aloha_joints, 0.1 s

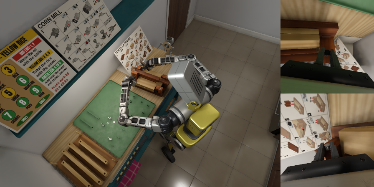R joints 84 19 -87 72 -122 50 -51, 658 -17 115, 65 30 -70, -64 -30 -71, 19. L joints 69 42 -67 87 -98 51 148, 597 120 111, 47 -56 -68, 87 42 26, 18. Torso joints 398. Base. Camera -166 470 1279, 44 -23 -87, -59 -80 -9
[1.197, 0.737, -1.170, 1.520, -1.702, 0.889, 2.576, 0.17, 1.460, 0.324, -1.526, 1.259, -2.135, 0.878, -0.897, 0.17, 0.398, 0.000, 0.000, 0.000]

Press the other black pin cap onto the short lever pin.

[1.197, 0.737, -1.170, 1.521, -1.702, 0.889, 2.576, 0.00, 1.459, 0.319, -1.527, 1.260, -2.138, 0.880, -0.891, 0.00, 0.398, 0.000, 0.000, 0.000]
